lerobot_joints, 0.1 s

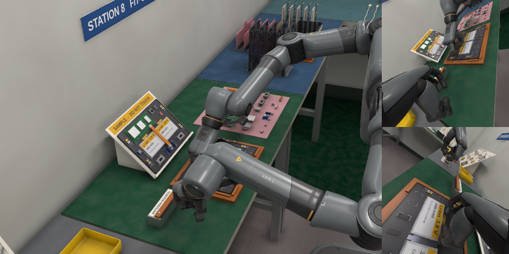R joints 74 21 -80 83 73 -43 6, 553 178 14, 1 0 -100, 30 95 0, 13, tips 17 26 107, 26 66 109, 6 45 64, -14 43 56. L joints -2 67 11 106 91 -74 -36, 501 428 76, 0 -1 -100, -70 71 0, 9, tips 17 -28 107, 26 -64 109, 6 -44 74, -13 -40 66. Torso joints 587. Base. Camera 184 1219 869, 31 -79 -53, -94 -34 -5
{"right_j1.pos": 74.5, "right_j2.pos": 21.3, "right_j3.pos": -79.8, "right_j4.pos": 83.3, "right_j5.pos": 73.2, "right_j6.pos": -43.4, "right_j7.pos": 6.3, "right_grip.pos": 14, "right_thumb_x.pos": 17.1, "right_thumb_y.pos": 25.7, "right_thumb_z.pos": 107.4, "right_index_x.pos": 25.7, "right_index_y.pos": 65.9, "right_index_z.pos": 108.6, "right_middle_x.pos": 5.6, "right_middle_y.pos": 44.9, "right_middle_z.pos": 63.7, "right_ring_x.pos": -13.6, "right_ring_y.pos": 43.0, "right_ring_z.pos": 56.1, "left_j1.pos": -2.2, "left_j2.pos": 66.8, "left_j3.pos": 11.2, "left_j4.pos": 106.1, "left_j5.pos": 91.3, "left_j6.pos": -73.8, "left_j7.pos": -35.7, "left_grip.pos": 10, "left_thumb_x.pos": 17.3, "left_thumb_y.pos": -28.2, "left_thumb_z.pos": 107.5, "left_index_x.pos": 25.5, "left_index_y.pos": -64.3, "left_index_z.pos": 108.9, "left_middle_x.pos": 5.6, "left_middle_y.pos": -43.7, "left_middle_z.pos": 74.4, "left_ring_x.pos": -13.1, "left_ring_y.pos": -40.5, "left_ring_z.pos": 66.4, "t1.pos": 587.5, "forward.pos": 0.0, "left.pos": 0.0, "turn_left.pos": 0.0}

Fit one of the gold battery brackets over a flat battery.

{"right_j1.pos": 74.5, "right_j2.pos": 21.4, "right_j3.pos": -79.7, "right_j4.pos": 83.5, "right_j5.pos": 73.1, "right_j6.pos": -43.5, "right_j7.pos": 6.3, "right_grip.pos": 16, "right_thumb_x.pos": 17.1, "right_thumb_y.pos": 23.5, "right_thumb_z.pos": 106.7, "right_index_x.pos": 25.7, "right_index_y.pos": 66.6, "right_index_z.pos": 107.5, "right_middle_x.pos": 5.6, "right_middle_y.pos": 44.9, "right_middle_z.pos": 63.7, "right_ring_x.pos": -13.6, "right_ring_y.pos": 43.0, "right_ring_z.pos": 56.0, "left_j1.pos": -2.2, "left_j2.pos": 66.9, "left_j3.pos": 11.3, "left_j4.pos": 106.2, "left_j5.pos": 91.3, "left_j6.pos": -73.8, "left_j7.pos": -35.6, "left_grip.pos": 10, "left_thumb_x.pos": 17.4, "left_thumb_y.pos": -28.3, "left_thumb_z.pos": 107.5, "left_index_x.pos": 25.9, "left_index_y.pos": -64.3, "left_index_z.pos": 108.9, "left_middle_x.pos": 5.6, "left_middle_y.pos": -43.7, "left_middle_z.pos": 74.5, "left_ring_x.pos": -13.2, "left_ring_y.pos": -40.5, "left_ring_z.pos": 66.5, "t1.pos": 587.7, "forward.pos": 0.0, "left.pos": 0.0, "turn_left.pos": 0.0}
